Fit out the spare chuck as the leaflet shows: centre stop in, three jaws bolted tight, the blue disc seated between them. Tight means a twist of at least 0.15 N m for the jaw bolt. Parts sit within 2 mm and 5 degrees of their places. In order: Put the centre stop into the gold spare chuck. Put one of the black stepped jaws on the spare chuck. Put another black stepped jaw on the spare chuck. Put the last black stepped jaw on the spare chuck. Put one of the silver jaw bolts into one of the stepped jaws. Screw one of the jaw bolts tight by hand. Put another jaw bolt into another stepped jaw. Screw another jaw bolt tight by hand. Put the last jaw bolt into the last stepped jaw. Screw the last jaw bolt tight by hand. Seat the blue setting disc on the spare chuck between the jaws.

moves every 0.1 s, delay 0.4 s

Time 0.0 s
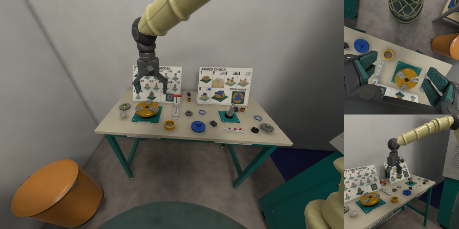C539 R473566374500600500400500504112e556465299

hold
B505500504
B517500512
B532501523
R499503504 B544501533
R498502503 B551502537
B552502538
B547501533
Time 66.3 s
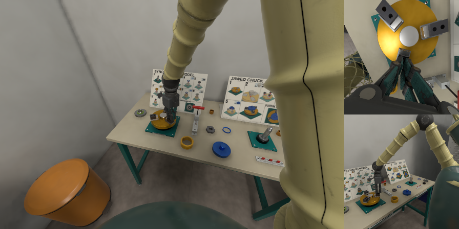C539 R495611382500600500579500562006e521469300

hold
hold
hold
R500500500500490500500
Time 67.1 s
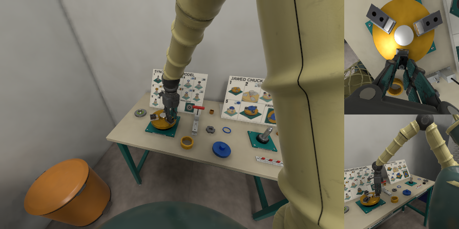C539 R495611382500600500584500554021e519470299

R499500500500447500500e545507518
R499501500500447500500
R500500500500447500500e543513519
R500500500500447499500
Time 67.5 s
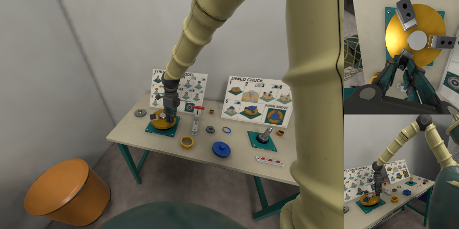C539 R495612382500600500538500593021e534470305

R500500500500447500500e541518519
R500501500499447500500
R501501500500448500500e539522519
R500500500500448500500
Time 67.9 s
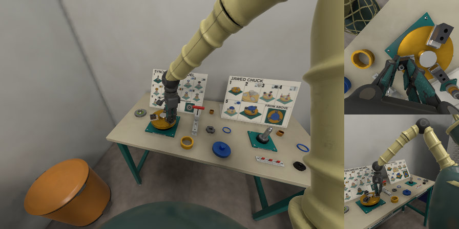C539 R495611382500600500459499591021e553474312

R499500499500447499500e534525517
R499501500500447499500
R500501500500447500500
R500500500500447500500e528526515
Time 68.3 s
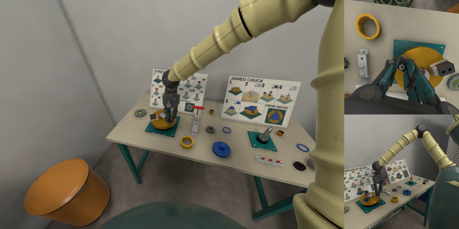C539 R495611382500600500406500534021e570482320

R499500499500447500500
R500501500499447500500e522526513
R500501500500447500500e520527512
R500501500500447500500
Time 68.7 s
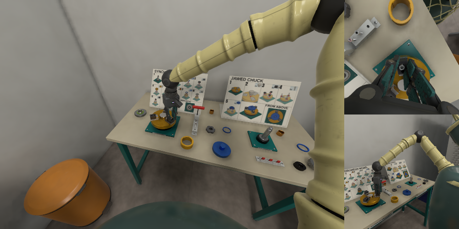C539 R495611382500600501410500456021e583492327

R500500499500447499500e515524510
R499500499500447499500
R499501500500446500500e513523509
R500501500500446500500
